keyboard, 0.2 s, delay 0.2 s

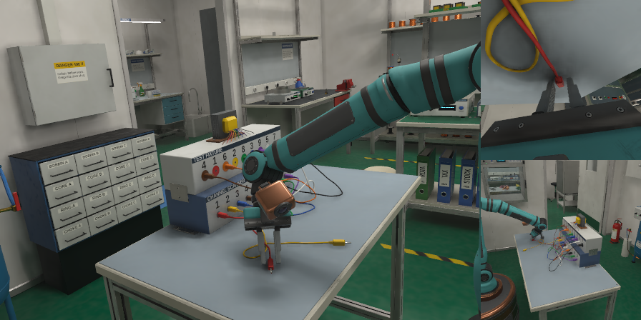R 31 461 801, -1 81 -59, 100 0 -1, 24. Camera 481, -2 26 97, 100 9 0

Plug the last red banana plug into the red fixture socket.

> r13 w3 e1 x24
